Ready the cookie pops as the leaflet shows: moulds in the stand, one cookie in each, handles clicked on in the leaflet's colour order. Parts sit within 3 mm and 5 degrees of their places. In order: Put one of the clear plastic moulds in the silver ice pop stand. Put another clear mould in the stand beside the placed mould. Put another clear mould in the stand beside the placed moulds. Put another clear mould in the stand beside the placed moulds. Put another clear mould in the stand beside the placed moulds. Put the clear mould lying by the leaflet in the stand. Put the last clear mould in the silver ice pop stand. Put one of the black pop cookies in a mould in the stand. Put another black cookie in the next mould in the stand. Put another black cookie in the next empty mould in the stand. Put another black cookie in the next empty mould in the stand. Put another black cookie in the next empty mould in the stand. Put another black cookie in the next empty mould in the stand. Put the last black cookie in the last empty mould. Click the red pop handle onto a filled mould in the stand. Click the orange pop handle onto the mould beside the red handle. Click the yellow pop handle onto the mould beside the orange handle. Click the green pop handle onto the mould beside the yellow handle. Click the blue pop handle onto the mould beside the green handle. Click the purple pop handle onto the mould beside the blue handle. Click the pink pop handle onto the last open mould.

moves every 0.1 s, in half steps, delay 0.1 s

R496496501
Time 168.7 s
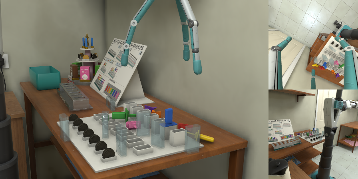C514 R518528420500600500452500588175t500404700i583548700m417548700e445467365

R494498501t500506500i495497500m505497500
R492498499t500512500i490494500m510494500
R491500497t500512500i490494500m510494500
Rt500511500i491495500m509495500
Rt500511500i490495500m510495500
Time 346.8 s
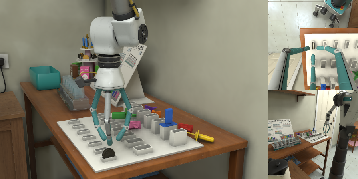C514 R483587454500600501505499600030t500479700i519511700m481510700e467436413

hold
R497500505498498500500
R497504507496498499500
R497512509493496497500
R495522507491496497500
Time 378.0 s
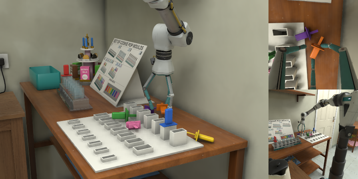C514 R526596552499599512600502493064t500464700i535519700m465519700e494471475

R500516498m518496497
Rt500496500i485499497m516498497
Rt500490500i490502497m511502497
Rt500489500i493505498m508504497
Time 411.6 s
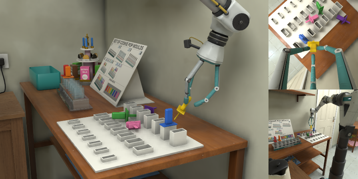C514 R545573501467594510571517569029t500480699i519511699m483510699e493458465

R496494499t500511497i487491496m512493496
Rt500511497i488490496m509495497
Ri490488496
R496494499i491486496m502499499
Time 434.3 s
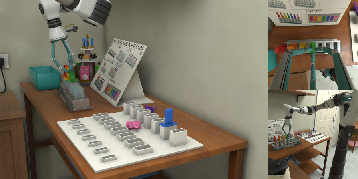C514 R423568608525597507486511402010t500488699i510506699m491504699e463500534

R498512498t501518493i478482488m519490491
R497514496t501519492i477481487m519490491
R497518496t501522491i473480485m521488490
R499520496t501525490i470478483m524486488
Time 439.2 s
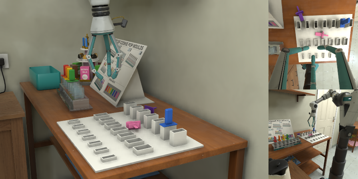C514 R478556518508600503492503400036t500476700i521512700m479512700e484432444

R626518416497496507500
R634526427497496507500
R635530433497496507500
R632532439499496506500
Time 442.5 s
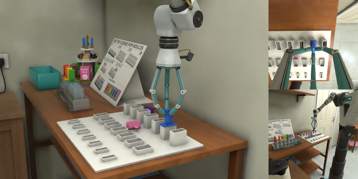C514 R525579492500600501495501400012t500487700i511507700m490506700e485444439

Rt500509496i488492494m509494495
Rt500507498i491493497m507496498
Ri492493497m506497498
hold
hold
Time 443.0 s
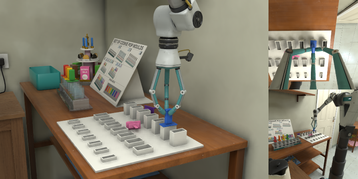C514 R525579492500600500495500400011t500488699i510507699m491505698e485444439

R496488501
R496478501
R494458501500498500500
R488442504500494500500
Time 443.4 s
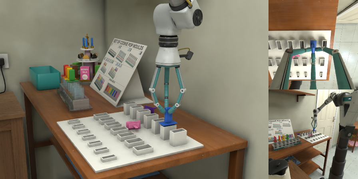C514 R525578492500600500495500400011t500488699i510507699m491505698e485443439

R466432514500480500500i492492497m506498498
R440430526500464500500e482474477
R407434540500444500500e482476479
R387438550500430500500e485480482
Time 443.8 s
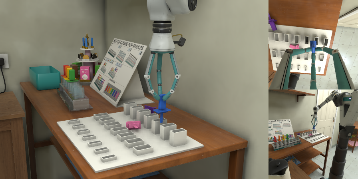C514 R518566495500600501510501400011t500488699i510506699m491506698e482437435

R372442556498420502500e490482491
R368444561498416502500t500508497i490491495m507496497e496488501
R372454570498414502500t500507498i491491496m506497498e509502515
R378464581500412502500i492492496m505497498e522518533
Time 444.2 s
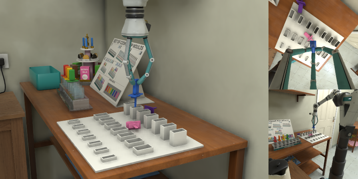C514 R497556505500600500555500416010t500488699i510506699m492505698e479432433

R387478598500412502500e539540552
R393488609500410500500
R396496617500410500500
R396500619500410500500
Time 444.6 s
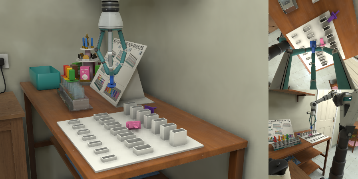C514 R477553522500600500591500458010t500488699i511506699m491505698e484437441

R396498619500410502500
R396498619500410502500
R396498617500410500500
R398498619502410500500
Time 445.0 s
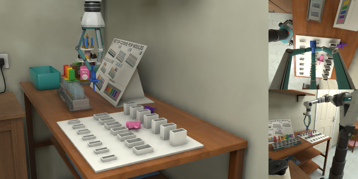C514 R459553542499600500599501512010t500488699i511506699m491505698e493454461

R405498622502410500500
R416498628502410500500t500507497i492492496m504498499
R431498633502410500500e467584641
R444498639502410500500e457564639
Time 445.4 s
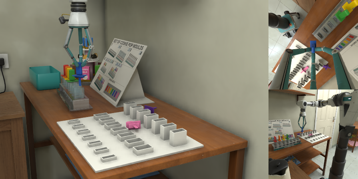C514 R443553565499600500578501563011t500488699i511506699m491505698e492475487

R455498641502410498500
R460500638502412498500
R465504619502424500500t500508498i490491496m506496498
R473512594502440500500t500509497i489490495m507495497
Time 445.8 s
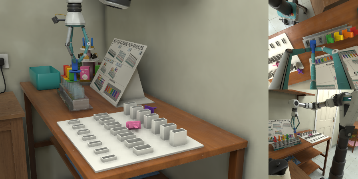C514 R435553590499600499534501594011t500488698i511506699m491506698e483485512

R483516556502464500500t500510497i488489494m508495497
R491516528504482499500
Rt500507498i492492496m503498499
hold
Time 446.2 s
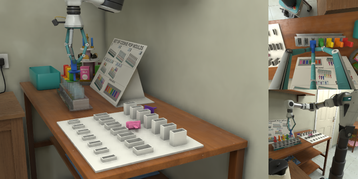C514 R432557600499600500513500599010t500488699i510506699m492505698e477488523

hold
R498498498
hold
R497498496500498498500
R497498494
hold
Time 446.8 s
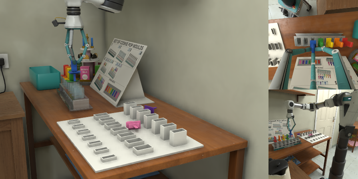C514 R432557600499600501513500599010t500487699i511506699m491505699e477488523

R497498494500500500500
hold
hold
R498496498
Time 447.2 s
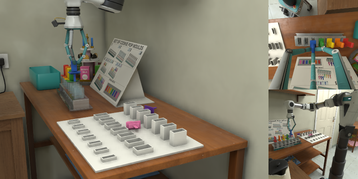C514 R432557600500600500512500599010t500487699i511506699m491505699e477488522

hold
R498498498500500502500
R495502497
R497506496502502502500
R497512494502502502500
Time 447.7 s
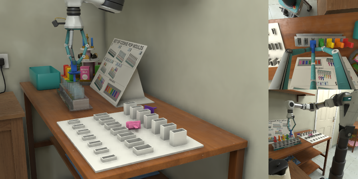C514 R432557600499600500512500599010t500487699i511506699m491505699e477489522

R497524496
R497534496
R498540498
R498536498
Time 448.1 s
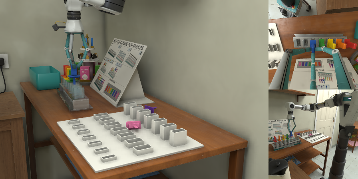C514 R432562600498600501513499599010t500487699i511506699m491505699e477490521

R497530496t500508497i491491496m502498499
R497522496
R498514498
R496508499
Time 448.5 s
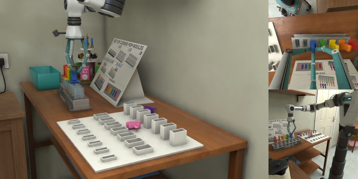C514 R432568599498600501513499599011t500488698i510506699m491505699e477492521

hold
hold
R498498498
hold
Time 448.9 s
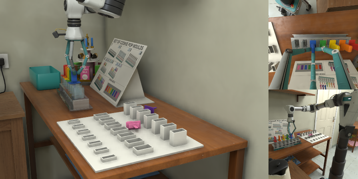C514 R432569599498600501513499599011t500488698i510506699m491505699e477493521

hold
R498502498t500512496i486487493m510495496
R497506496t501518493i479482489m518490492
R497510496
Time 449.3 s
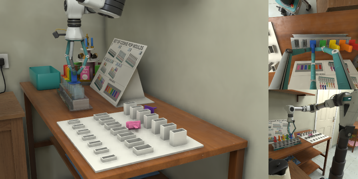C514 R432569600498600501513499599010t500488698i510506699m492505698e477493521

R497514496t501519493i477481488m519489492
R498518498500500500500t501521492i474479485m521487490
R497522496t501524490i471477483m524485488
Rt501525490i469476482m526485487
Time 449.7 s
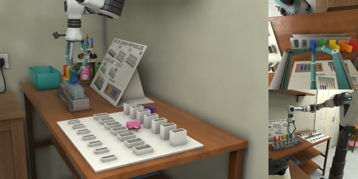C514 R432570600498600502513498599008t500489698i510506698m493504697e476493521

R499518496i468481483m528483485
hold
hold
hold
R497510496
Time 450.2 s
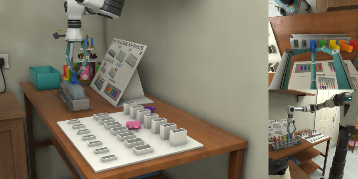C514 R432570600498600502513498599007t500490697i509507698m493505697e476493520

R497504496t500518493i476485488m521487489
R497504496t500506498i491495497m507495497
Rt500499500i501500500m499500500
Rt500499500i501500500m499500500
Rt500499500i501500500m499501500
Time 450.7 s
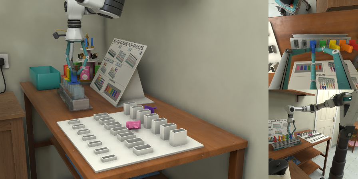C514 R432570600498600502513499599010t500488697i510507699m492505697e476493521

Rt500498500i501500500m498501500
Rt500496500i503501500m497502500
R497496496
Ri503502500m496502500
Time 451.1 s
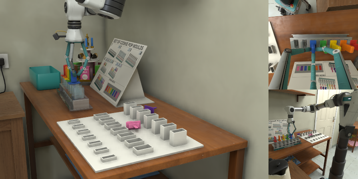C514 R432571600498600501513499599015t500485698i512508699m490506697e476493521

Rt500498501i503501500m495502501
Rt500498501m495502501
Rt500497502i502500501m496502502
Rt500498501
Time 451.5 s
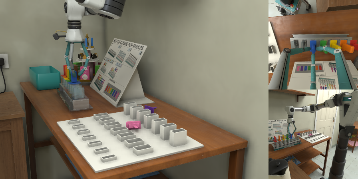C514 R432571599498600501513499599024t500482698i516510699m485509698e476493520

hold
hold
R498488498
R498478498
R500456498500502500500
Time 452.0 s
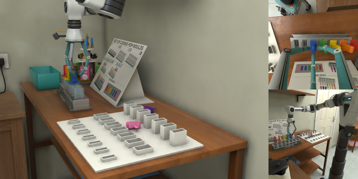C514 R432570599498600502513499599027t500480699i517510700m482510700e477493520

R503442493500506500500t500497500i502501500m498501500
R516436485500522500500t500492500i507504500m494504500
R534442474498544500500t500493500
R562460457498572498500
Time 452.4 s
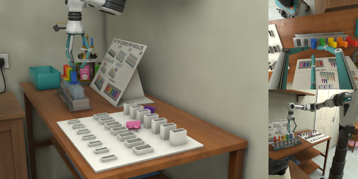C514 R434561598498600502521499598037t500474700i521512700m479512700e478490520

R584478443496596499500
R596490433496610499500
R602494430498616498500
R604496430498618498500
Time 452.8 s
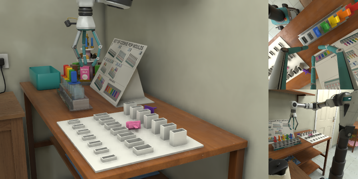C514 R449557589499600501571500571043t500472700i524514700m477514700e485485509

R603496428498620498500
R604496430498620498500
R602498430498618498500
R602504430499618496500
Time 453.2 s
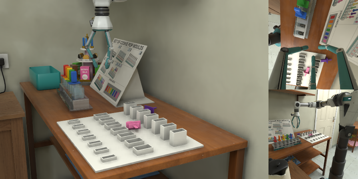C514 R468557577500600500600500505043t500472700i524514700m477514700e491479493

R600512432499616496500
R597536435499610496500
R591564438499604496500
R583594441499598496500
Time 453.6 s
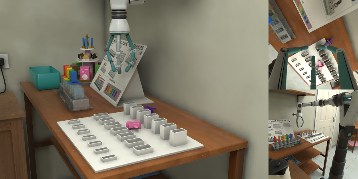C514 R486561565501600498580498440043t500472699i524514700m476514700e493471480

R578610446501590496500
R567610452501578496500
R554598460501562496500
R532572474501540496500
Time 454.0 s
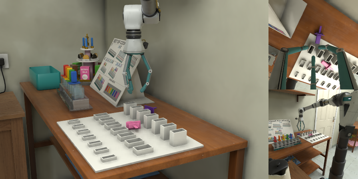C514 R500580556502600497538497407043t500472699i524514700m476514700e494470476

R516544485502520498500
R503520493
hold
hold
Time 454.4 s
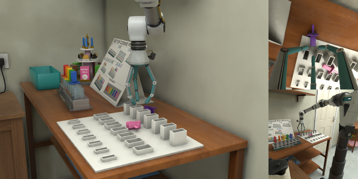C514 R503589554502600498525497403043t500472699i524514700m476514700e493473477

hold
hold
hold
R498496500
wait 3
R498500498502502502500
R497504496
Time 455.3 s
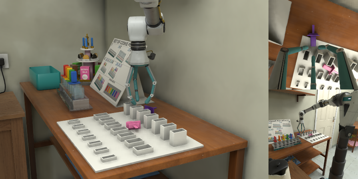C514 R504589554502600498525497403043t500472699i524514700m476514700e493473477

R499518496503502504500
R499530496503500504500
R500540498
R498542498
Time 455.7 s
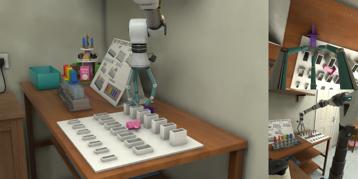C514 R504592554500600499525499403043t500472699i524514700m476514700e493474477

R498534498502500500500
R495524497
hold
R498502498
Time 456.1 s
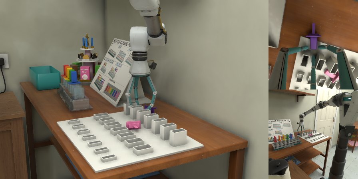C514 R504599554500600500525500403043t500472699i524514700m476514700e493477479

hold
Rt500503500i497498500m503498500
Rt500505500i495497500m504497500
Rt500505500m504497500
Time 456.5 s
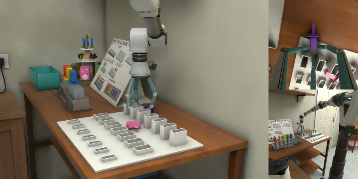C514 R504599554500600500525500403039t500474699i523513700m478513700e493478479

Rt500505500i495497500m504497500
Rt500501499i498499499m502499499
Rt500501499i497499499m502499499
Rt500502500m502499500
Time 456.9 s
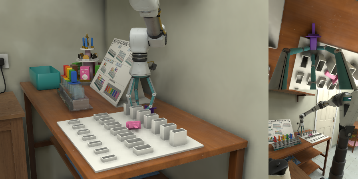C514 R504599554500600500525500403030t500478699i518511699m482510699e493478479

R498488498i498498500
R498478500i499498500
R500458502504500497500
R503442504507500493500
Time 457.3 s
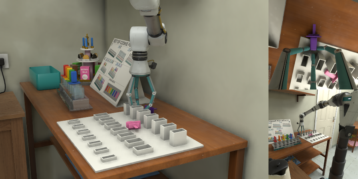C514 R504597554500600500525500403028t500479700i518511700m484509699e493477479

R507428507514500486500
R510424509520500476500
R513424514528500471500
R513428516530500471500
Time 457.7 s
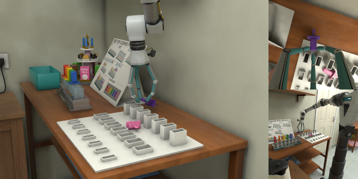C514 R506586556510599509525506403027t500479700i518511700m484509699e494469474

R513442514524500476500
R508458511517500483500
R503476506
R500488502
